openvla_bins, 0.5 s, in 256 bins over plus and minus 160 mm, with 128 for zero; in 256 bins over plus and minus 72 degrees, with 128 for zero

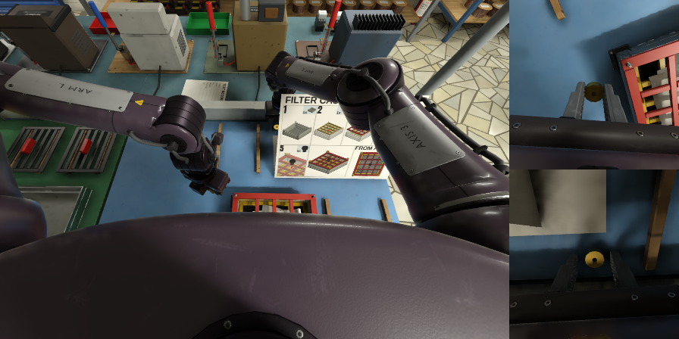R 94 -182 795, 0 42 91, -100 3 -2, 44. L -123 56 565, 0 42 91, 90 40 -18, 24. Base. Camera 668, 0 -42 -91

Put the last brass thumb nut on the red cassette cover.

127 130 133 128 128 128 8 128 128 128 128 128 128 0 128 128 128
